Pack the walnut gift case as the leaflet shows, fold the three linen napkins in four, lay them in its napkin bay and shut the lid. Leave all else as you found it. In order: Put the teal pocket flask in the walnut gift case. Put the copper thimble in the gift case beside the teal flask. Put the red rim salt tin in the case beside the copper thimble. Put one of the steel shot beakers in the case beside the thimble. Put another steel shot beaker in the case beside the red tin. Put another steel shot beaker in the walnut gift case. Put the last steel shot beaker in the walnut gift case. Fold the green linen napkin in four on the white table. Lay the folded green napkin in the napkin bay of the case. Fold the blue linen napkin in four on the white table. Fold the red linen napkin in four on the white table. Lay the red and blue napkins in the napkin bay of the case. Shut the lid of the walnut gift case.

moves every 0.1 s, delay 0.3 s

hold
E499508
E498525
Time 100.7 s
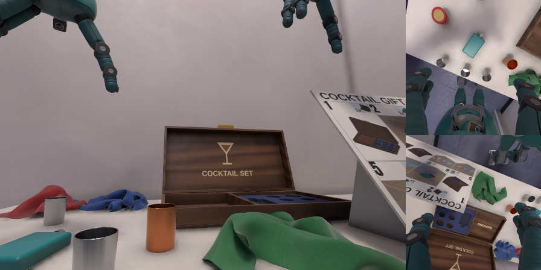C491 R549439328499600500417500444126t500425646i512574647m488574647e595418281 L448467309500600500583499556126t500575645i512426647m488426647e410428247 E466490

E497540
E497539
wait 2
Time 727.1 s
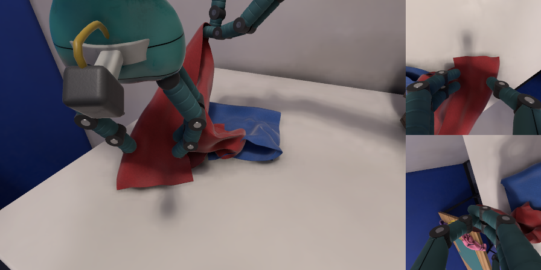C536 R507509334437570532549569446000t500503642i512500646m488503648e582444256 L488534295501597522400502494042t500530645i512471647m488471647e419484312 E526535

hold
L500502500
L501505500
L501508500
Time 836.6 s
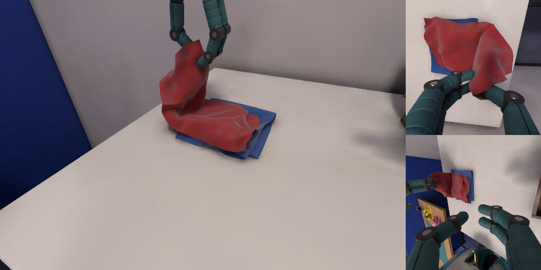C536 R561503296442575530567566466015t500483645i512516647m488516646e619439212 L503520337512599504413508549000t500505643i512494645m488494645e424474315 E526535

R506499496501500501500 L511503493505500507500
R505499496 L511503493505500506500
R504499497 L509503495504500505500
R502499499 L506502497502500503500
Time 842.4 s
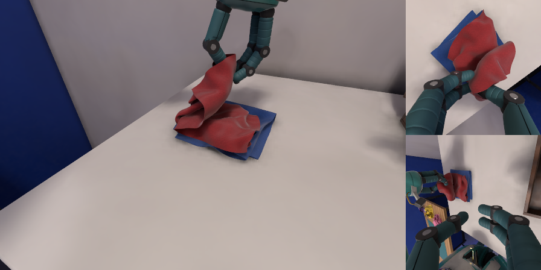C536 R565503294440574530567567467015t500483645i512516647m488516646e621440208 L514524330489599502406490467000t500505643i512494645m488494645e447473316 E526535

L500500499499495500500
L501500500500494500500
L501501500500494499500
L501501500500495499500
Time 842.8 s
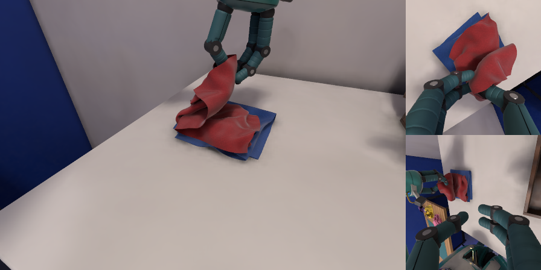C536 R565503294440574530567567467015t500483645i512516647m488516646e621440208 L514524330489599500409490460000t500505642i512494645m488494645e447473316 E526535

L500500499500495500500
L501500499499495500500
L501501500499495500500
L501501500500494500500
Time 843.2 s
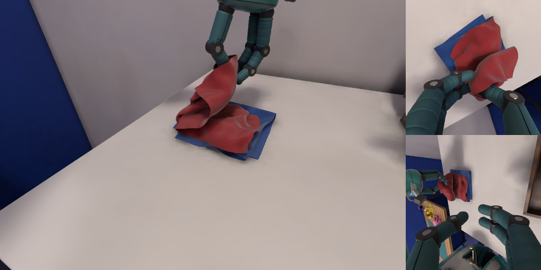C536 R565503294440574530567567467015t500483645i512516647m488516646e621440208 L514524330490599499413491452000t500505642i512494645m488494645e447474316 E526535

L501500499500494499500
L501500499500495499500
L500500500500495500500
L501500500499495500500
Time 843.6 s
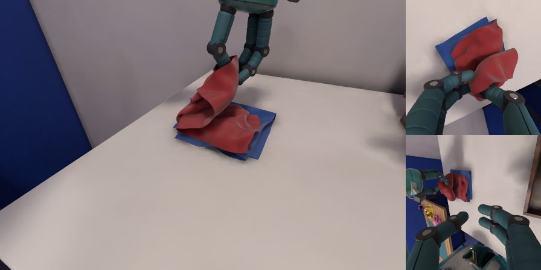C536 R565503294440574530567567467015t500483645i512516647m488516646e621440208 L514525330490599498417490445000t500505642i512494645m488494645e447474316 E526535

L501500499499495499500
L501501499500494499500
L500501500500494500500
L500500500500495500500
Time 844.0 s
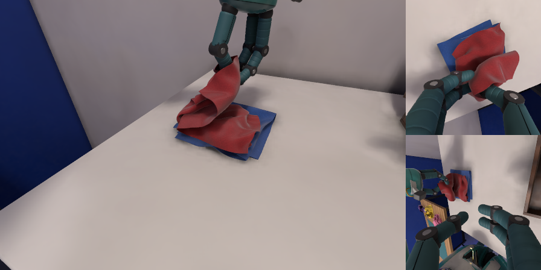C536 R565503294440574530567567467015t500483645i512516647m488516646e621440208 L515525329491600496421490439000t500505642i512494645m488494645e447475316 E526535

L501500500500495500500
L501500500500495500500
L501501499499495500500
L500501499499494499500
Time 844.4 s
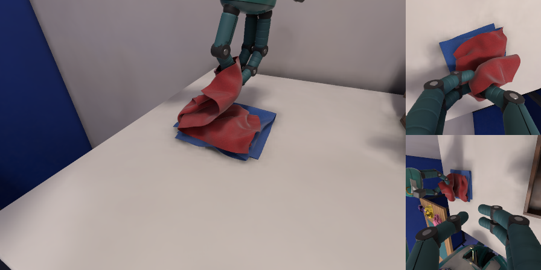C536 R565503294440574530567567467015t500483645i512516647m488516646e621440208 L515525329492600495426491433000t500505642i512494645m488494645e447475316 E526535

L500501500500494499500e498498501
L500500500500494500500
L501500499500495500500
L501500499500496499500
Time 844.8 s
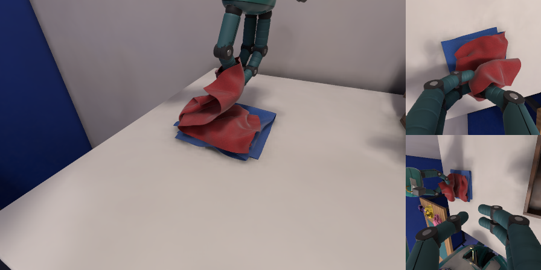C536 R565503294440574530567567467015t500483645i512516647m488516646e621440208 L515525329493600494432491427000t500505642i512494645m488494645e446475316 E526535

L501500500500497499500
L500500500499498500500
hold
L500500500500500500500
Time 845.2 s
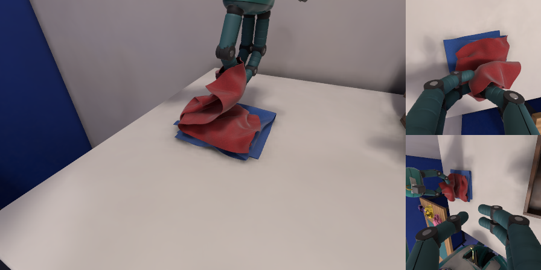C536 R565502294440574530567567467015t500483645i512516647m488516646e621440208 L516525329494600493437491422000t500505642i512494645m488494645e446475316 E526535

hold
hold
R503499499 L500501500501500501500
R506498497499500499500 L501501500502500501500
R512496495498500497500 L502501499504500502500
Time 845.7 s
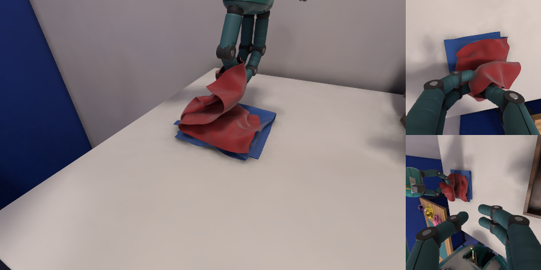C536 R565502294440574530567567467015t500483645i512516647m488516646e621440208 L516525329494600493438491422000t500505642i512494645m488494645e446475316 E526535

R516494494498500496500 L503502498506500503500
R519493492498500495500 L503502498508501504500
R520493491497500495500 L503502498508501504500
R521493491497500495500 L503502498508500504500e507494500
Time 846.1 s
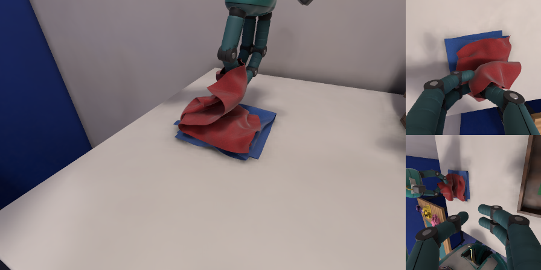C536 R570501292443577529569564466015t500483645i512516647m488516646e621439205 L516526328491600498439493421000t500505642i512494645m488494645e448475316 E526535

R520493492497500495500 L502503498508500504500
R520493492497500494500 L503503498507501505500e511489499
R519493492498500494500 L503504498507501506500
R519494492498500495500 L503503498507501507500
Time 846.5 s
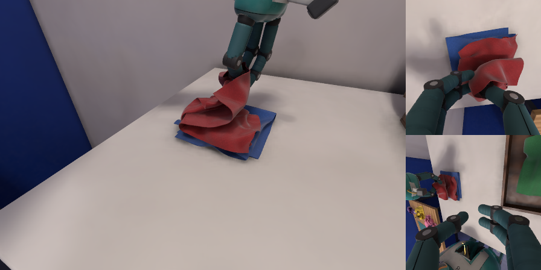C536 R579498288449582525573557463015t500483645i512516647m488516646e621437201 L517527328485598511438499421000t500505642i512494645m488494645e451473316 E526535

R518496492497500496500 L503505497506501507500e516492498
R517495493497500495500e498494495 L504503498506501507500e516486497
R517495493498500495500e498493495 L503504499507501507500e517490496
R518494493498500495500 L503503499507501507500e517491495
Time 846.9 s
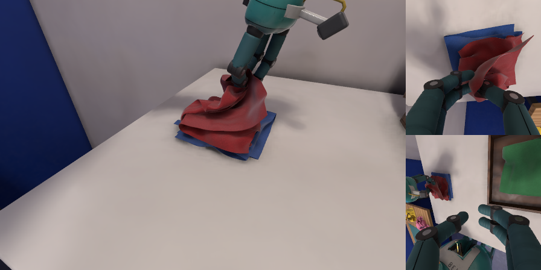C536 R587495285455586522577550462015t500483645i512516647m488516646e621435198 L518529327476595520437501422000t500505642i512494645m488494645e458469315 E526535

R518496493497500496500 L503505498506502507500e518491495
R516495494498500496500 L504504498506502506500e517492494
R514496494498500496500 L503505498506502506500e518493493
R513496494498500496500 L503505498506503507500e519492492
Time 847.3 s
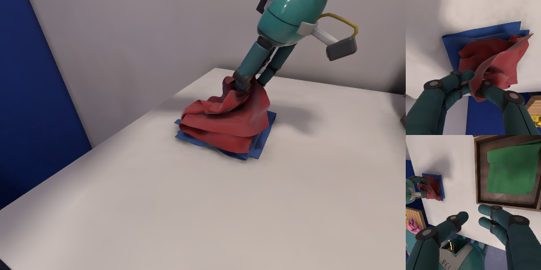C536 R595493281461590519581543460015t500483645i512516647m488516646e621433196 L519530327466589530435501424000t500505642i512494645m488494645e465465313 E526535

R512497495498500496500 L503506498506503507500e519496493
R511497495498500496500 L504506497506503507500e517501493
R511497495498500496500 L504506497505504506500e517499492
R511497496499500497500 L503505498505504506500e517496490
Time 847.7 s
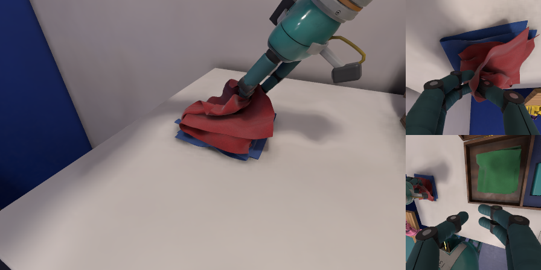C536 R600492279466593517583538459015t500483645i512516647m488516646e621432195 L521533326459582539432501426000t500505642i512494645m488494645e473462310 E526535

R509498496499500497500 L503505499505503506500e516498490
R507499497 L503504498504502504500e512501493
R505500498499500499500 L501503499502502502500
L500501500501501501500
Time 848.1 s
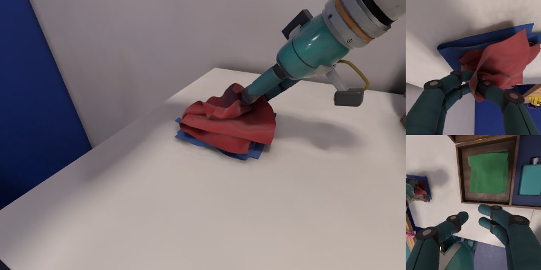C536 R605490277471594515585533458015t500483645i512516647m488516646e620431194 L522535325454575548429500430000t500505642i512494645m488494645e481462306 E526535

hold
hold
hold
L500500500499501501500
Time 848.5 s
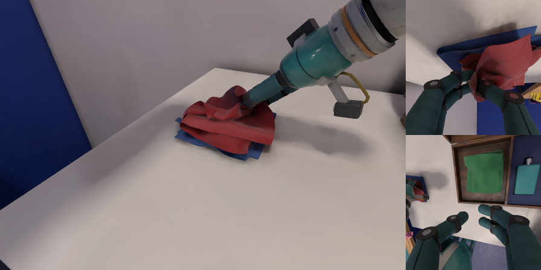C536 R606491276472595514585532458015t500483645i512516647m488516646e620431194 L522535325453573550428500431000t500505642i512494645m488494645e482462305 E526535

L500500500498502502500
L500500500497504503500
L500500500496506504500
L500500500495507505500
L500500500495508505500
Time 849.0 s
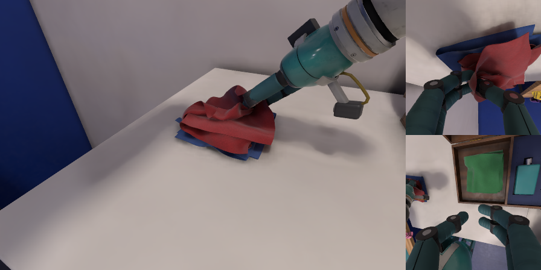C536 R606491276472595514585532458015t500483645i512516647m488516646e620431194 L522535325453573549425497434000t500505642i512494645m488494645e482462305 E526535

L500500500495508505500i500514493
L500499501494508506500
L500499501494508506500
L500500500494508506500
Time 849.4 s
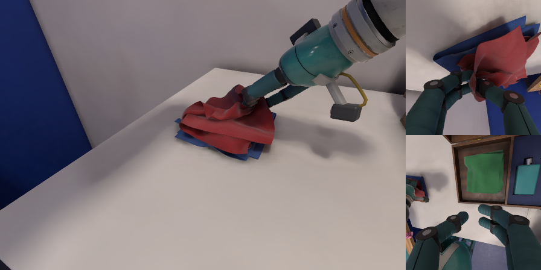C536 R606491276472595514585532458015t500483645i512516647m488516646e620431194 L522535325453573550419486443000t500505642i512494645m488494645e482462305 E526535

L500500500494508506500
L500500500494508506500
L500500500494508506500
L500500500494508505500
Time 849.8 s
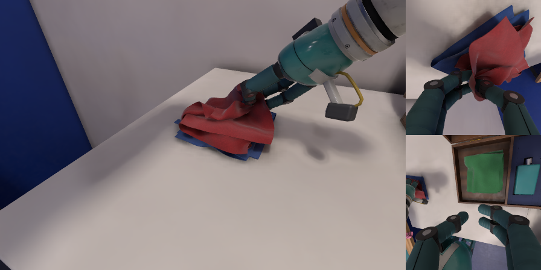C536 R606491276472595514585532458015t500483645i512516647m488516646e620431194 L522535325452573549414474455000t500505642i512494645m488494645e482462305 E526535

L500499500494508505500
L500499500494508506500
L500500500495508506500
L500500500495509506500
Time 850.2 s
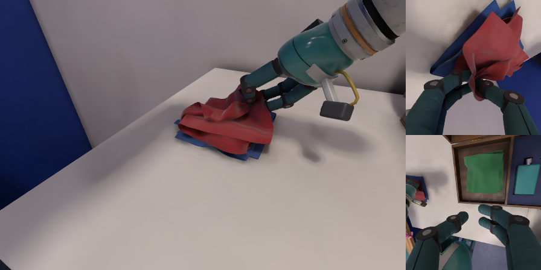C536 R606491276472595514585532458015t500483645i512516647m488516646e620431194 L522535325452574548412463469000t500505642i512494645m488494645e482461305 E526535

L500500501494509505500
L500500501494508505500
L500500500494508506500
L500500500494508506500
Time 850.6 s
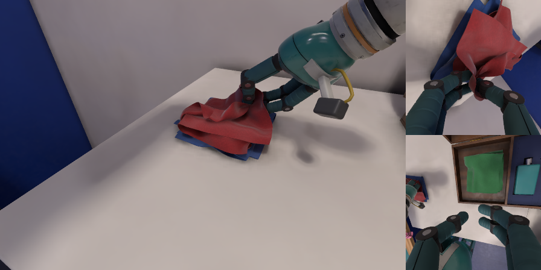C536 R606491276472595514585532458015t500483645i512516647m488516646e620431194 L522535325452574548413454484000t500505642i512494645m488494645e483461305 E526535

L500500500495507505500e502496499
L500500500495506505500
L500500500496505504500
R500499500 L500499500498503502500
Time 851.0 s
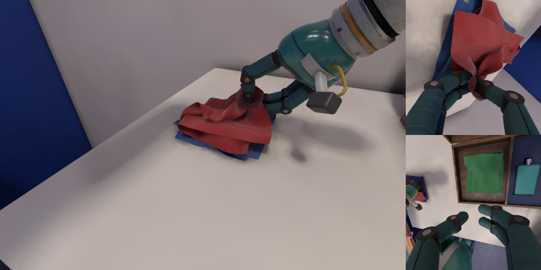C536 R606491276472595514585532458015t500483645i512516647m488516646e620431194 L522535326451574547416446498000t500505642i512494645m488494645e483460305 E526535

hold
hold
hold
hold
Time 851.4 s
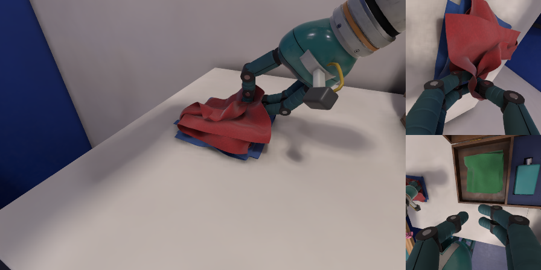C536 R606490276472595514585532458015t500483645i512516647m488516646e620431194 L522535325451574547418443504000t500505642i512494645m488494645e484460304 E526535

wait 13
L501499500
L502498500499501499500t500489494i500509496m500509496
L502498499499501498500t500504500i500496500m500496500
L502498499499500498500t500517503i500485502m500485502
Lt500520503i500482502m500482502
L502498500499500499500m500486501
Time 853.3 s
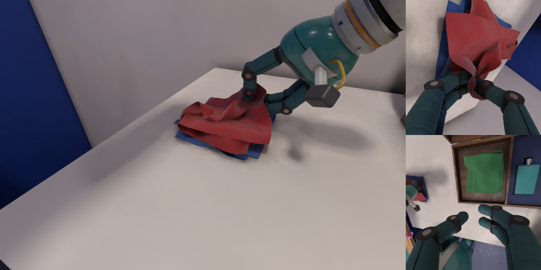C536 R606490276472595514585532458015t500483645i512516647m488516646e620431194 L523534325453575547417444505000t500506642i512493645m488493645e483459305 E526535

L503498500499500499500t500507501i500493500
L503498499499500498500t500502500i500498500m500498500
L502499499
L502498499499500499500
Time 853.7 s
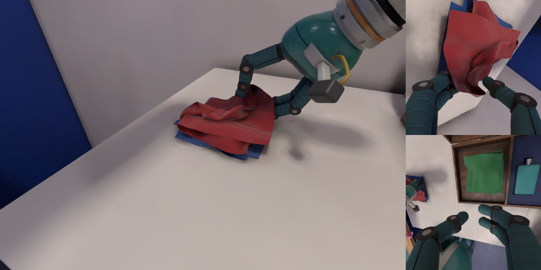C536 R606490276472595514585532458015t500483645i512516647m488516646e620431194 L524533325454576546416446506032t500525645i512476647m488476647e483459305 E526535

L502498499499500499500
L502498500
L501499500500500499500
hold
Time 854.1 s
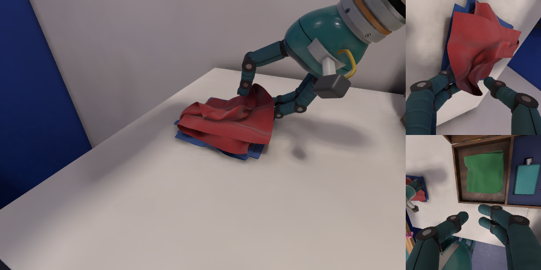C536 R606490276472595514585532458015t500483645i512516647m488516646e620431194 L525533325455578545415447507032t500525645i512476647m488476647e482458305 E526535

hold
L503500498499500499500
L506498496498500498500
L510496494496500498500
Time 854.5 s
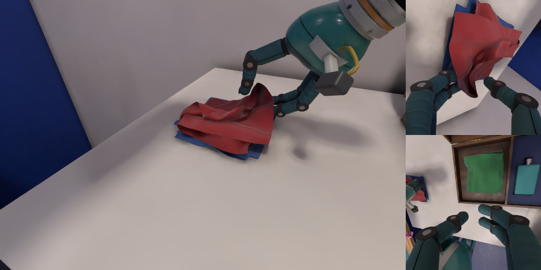C536 R606490276472595514585532458015t500483645i512516647m488516646e620431194 L525532325456578545415448507032t500525645i512476647m488476647e482458305 E526535

L513495492495500497500
L510493492493501495500
L505492494493501494500
L501491497493502495500
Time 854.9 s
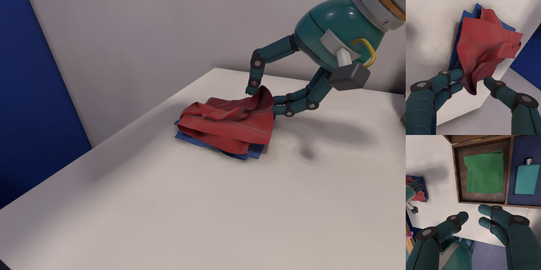C536 R606490276472595514585532458015t500483645i512516647m488516646e620431194 L529531322459582540413452509032t500525645i512476647m488476647e483458305 E526535

L499492497493502495500
L498491498493502494500
L498491498493502495500
L498491498493502495500
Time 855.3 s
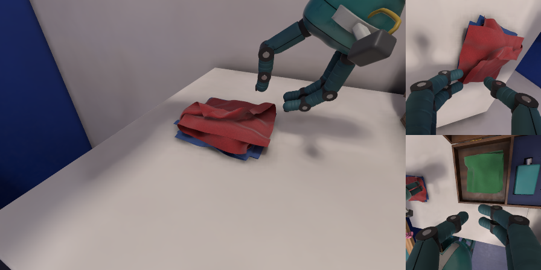C536 R606490276472595514585532458015t500483645i512516647m488516646e620431194 L531527320467589532410460516032t500525645i512476647m488476647e478455307 E526535

L498491498493502495500
L497491498493502495500
L496492498493502494500
L493493499494502494500e480494506
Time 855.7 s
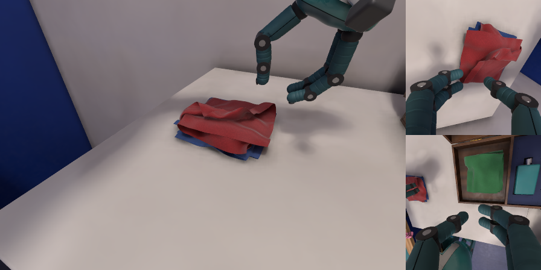C536 R606490276472595514585532458015t500483645i512516647m488516646e620431194 L530524319475594524407470523032t500525645i512476647m488476647e471453310 E526535

L491494500494502494500
L490494500494503495500
L489495500493503495500
L489494500493502494500
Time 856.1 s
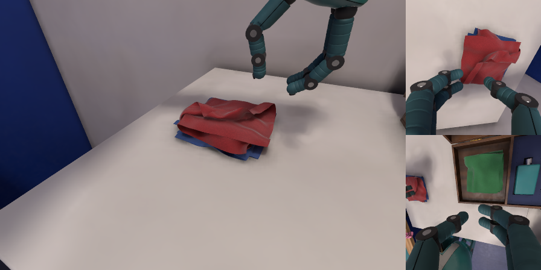C536 R606490276472595514585532458015t500483645i512516647m488516646e620431194 L528520318484597516406480528032t500525645i512476647m488476647e463451313 E526535

L488494500494502494500
L489495500494502494500
L489496500494503495500
L492496500495502496500
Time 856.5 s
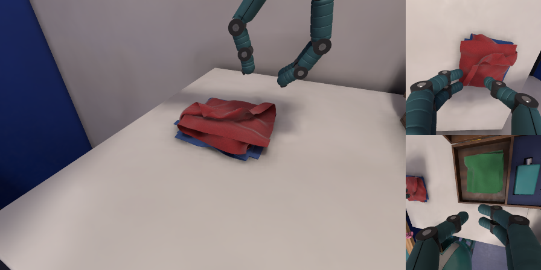C536 R606490276472595514585532458015t500483645i512516647m488516646e620431194 L523518318493600507406491533032t500525645i512476647m488476647e452452315 E526535

L495498501497501498500
L498499500
hold
hold
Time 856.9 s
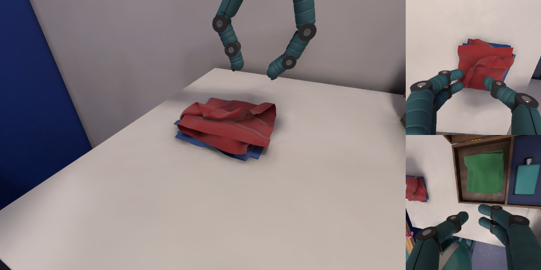C536 R606490276472595514585532458015t500483645i512516647m488516646e620431194 L520516318499600500407499536032t500525645i512476647m488476647e445453316 E526535

hold
L500500500500501500500t500496500i500505500m500505500
L500501500500503500500t500495500
L500502500500506500500i500505500m500505500
L499502500499509500500t500498499i500503499m500503499
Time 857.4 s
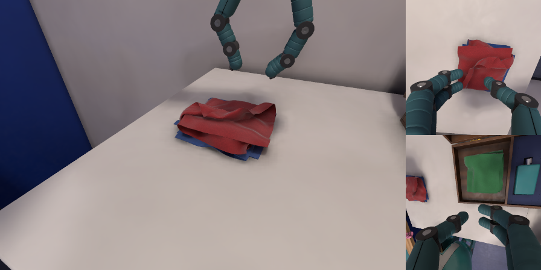C536 R606490276472595514585532458015t500483645i512516647m488516646e620431194 L519516318499600500407499537031t500524645i512477647m488477647e445453316 E526535

L499502500499511500500t500491498i500507498m500507498
L499503500500513500500t500498499i500502499m500502499
L499504500500514500500t500494499i500505499m500505499
L498503500500514500500t500503501i500498501m500497501
